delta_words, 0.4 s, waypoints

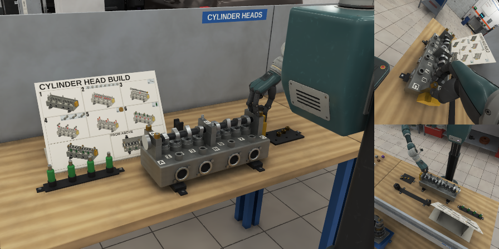R 267 464 1140, -1 100 1, -93 0 -38, 19, tips 15 30 124, 24 65 126, 6 63 125, -10 43 56, -22 41 51. Base. Camera 640, 1 42 91, 100 -3 0

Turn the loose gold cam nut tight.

R left 2 ccw 47 open 10t500494500i499504500m501506501r500499508l500498504 B500500500
